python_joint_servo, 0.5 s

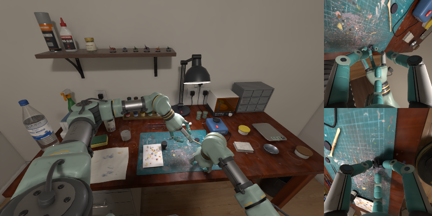R joints 55 -15 -59 64 64 -102 -99, 541 197 774, 26 23 -94, -94 -18 -31, 28, tips 0 -22 147, 19 11 147, -20 11 147. L joints 72 65 -75 100 -99 66 18, 543 287 893, 32 -50 -80, 95 19 26, 46, tips 0 30 146, 27 -16 146, -27 -16 147. Torso joints 315. Camera 94 62 1372, 64 55 -53, 65 -76 0
right.servo_j([0.955, -0.268, -1.033, 1.109, 1.124, -1.781, -1.724])
right.gripper.move(0.028)
right.move_thumb(0.000, -0.022, 0.147)
right.move_index(0.019, 0.011, 0.147)
right.move_middle(-0.020, 0.011, 0.147)
left.servo_j([1.261, 1.130, -1.315, 1.743, -1.735, 1.153, 0.310])
left.gripper.move(0.046)
left.move_thumb(0.000, 0.030, 0.146)
left.move_index(0.027, -0.016, 0.146)
left.move_middle(-0.027, -0.016, 0.147)
torso.move(0.315)

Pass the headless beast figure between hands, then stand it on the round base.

right.servo_j([0.953, -0.268, -1.035, 1.106, 1.121, -1.776, -1.726])
right.gripper.move(0.006)
right.move_thumb(0.000, -0.015, 0.145)
right.move_index(0.012, 0.007, 0.145)
right.move_middle(-0.013, 0.008, 0.145)
left.servo_j([1.260, 1.129, -1.315, 1.742, -1.734, 1.153, 0.309])
